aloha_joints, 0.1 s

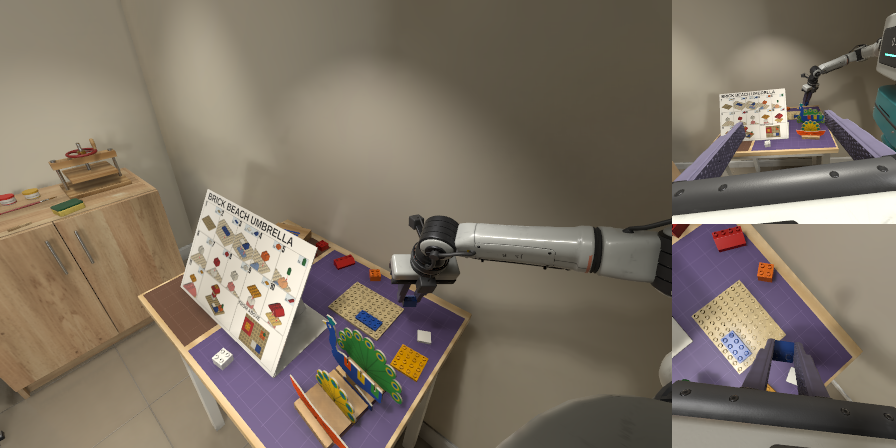R joints 31 81 -48 106 -123 66 66, 447 -506 88, 30 -22 -93, -60 -80 0, 31. L joints 4 42 34 111 123 -93 135, 378 272 377, 28 -95 -16, -96 -29 4, 128. Torso joints 387. Base. Head -37 32. Camera 142 -54 618, 68 -51 -53, -60 -80 0
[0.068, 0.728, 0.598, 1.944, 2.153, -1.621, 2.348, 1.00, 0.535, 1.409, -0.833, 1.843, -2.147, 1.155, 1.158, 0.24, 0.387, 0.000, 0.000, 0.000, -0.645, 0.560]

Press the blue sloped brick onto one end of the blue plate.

[0.068, 0.728, 0.598, 1.944, 2.153, -1.621, 2.349, 1.00, 0.542, 1.410, -0.832, 1.856, -2.092, 1.085, 0.900, 0.00, 0.387, 0.000, 0.000, 0.000, -0.644, 0.560]
